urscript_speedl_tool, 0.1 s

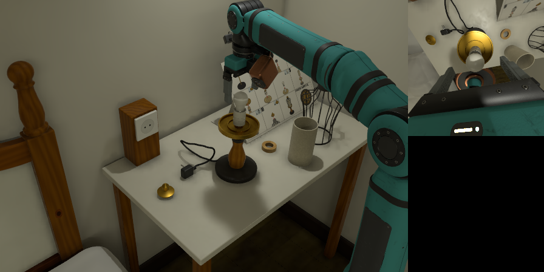R 116 638 1088, 0 100 0, 74 0 68, 104. Camera 938, 0 59 81, 100 -1 0

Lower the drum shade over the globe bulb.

speedl(in_tool([-0.099, 0.152, -0.013, 0.00, 0.00, -1.14]), a=5)
rq_move(14)
